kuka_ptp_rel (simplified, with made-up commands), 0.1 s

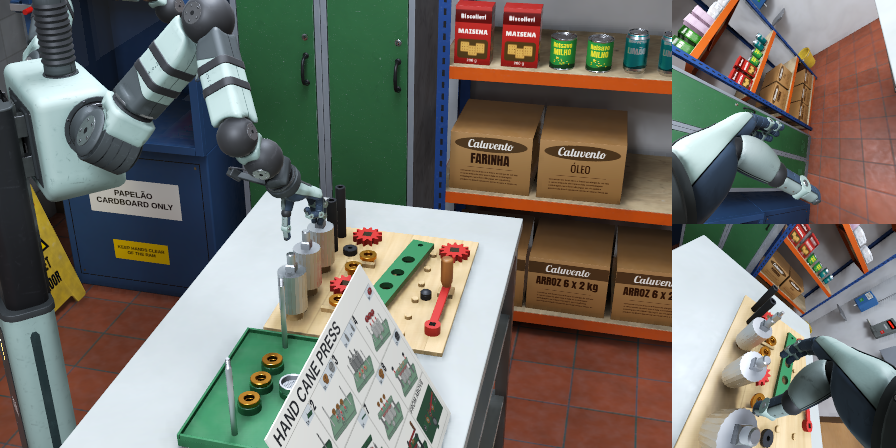R joints 143 13 -69 125 -68 -8 -59, 357 -416 171, 1 0 -100, 95 30 0, 67, tips 13 0 104, 20 79 105, 5 79 105, -8 34 55. L joints 151 54 44 119 60 0 -31, 490 276 246, 0 0 -100, -100 0 0, 81, tips 13 10 103, 18 -89 104, 3 -89 105, -11 -90 102. Torso joints 787. Base. Camera -357 -1832 1013, 43 77 -47, 87 -50 -3

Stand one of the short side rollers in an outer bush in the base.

R: PTP_REL {A1 -0.60, A2 -0.17, A3 1.41, A4 -0.81, A5 -0.10, A6 -0.21, A7 -0.30}
R: GRIP(66.5)
